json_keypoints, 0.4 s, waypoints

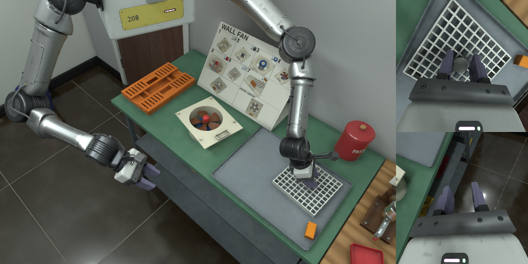R 485 -169 168, 45 62 -64, 81 -58 1, 38. L 637 364 49, 37 42 -83, 75 -66 0, 36. Base. Camera 959 -219 958, -58 25 -77, 40 92 0
{"right": {"points": [430.5, -242.8, 245.5, 461.0, -151.5, 168.2, 508.2, -185.6, 168.6]}, "left": {"points": [591.9, 313.9, 148.5, 657.6, 345.6, 49.2, 616.0, 382.7, 49.2]}, "base": [0.0, 0.0, 0.000]}

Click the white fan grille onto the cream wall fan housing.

{"right": {"points": [430.7, -242.7, 245.6, 461.2, -151.4, 168.3, 508.4, -185.4, 168.6]}, "left": {"points": [592.5, 313.7, 145.2, 653.4, 349.8, 46.0, 621.4, 378.2, 45.9]}}
